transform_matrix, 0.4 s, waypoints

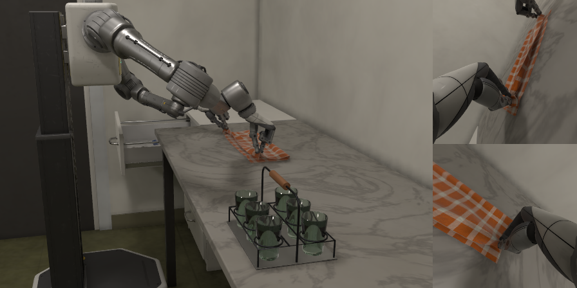R 597 -265 843, -5 0 -100, 100 0 -5, 0, tips 17 41 135, 19 55 136, 7 49 68, -11 47 60. L 579 133 840, 56 0 -83, -61 68 -41, 0, tips 17 -41 135, 21 -54 136, 7 -48 68, -11 -46 60. Base. Camera 22 -1833 1319, 24 93 -26, 97 -25 0
right matrix: 0.002 0.999 -0.045 0.597 1.000 -0.002 0.004 -0.265 0.004 -0.045 -0.999 0.843; gripper: 0.000; thumb: 0.017 0.041 0.135; index: 0.019 0.055 0.136; middle: 0.007 0.049 0.068; ring: -0.011 0.047 0.060
left matrix: -0.561 -0.607 0.563 0.579 -0.735 0.679 -0.001 0.133 -0.382 -0.414 -0.827 0.840; gripper: 0.000; thumb: 0.017 -0.041 0.135; index: 0.021 -0.054 0.136; middle: 0.007 -0.048 0.068; ring: -0.011 -0.046 0.060
base: 0.000 0.000 0.000

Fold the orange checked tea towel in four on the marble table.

right gripper: 0.018; thumb: 0.015 0.027 0.134; index: 0.016 0.076 0.136; middle: 0.007 0.048 0.077; ring: -0.011 0.043 0.071
left matrix: -0.561 -0.607 0.563 0.579 -0.735 0.678 -0.001 0.133 -0.381 -0.415 -0.826 0.840; gripper: 0.025; thumb: 0.014 -0.022 0.134; index: 0.016 -0.080 0.136; middle: 0.007 -0.047 0.080; ring: -0.011 -0.043 0.071
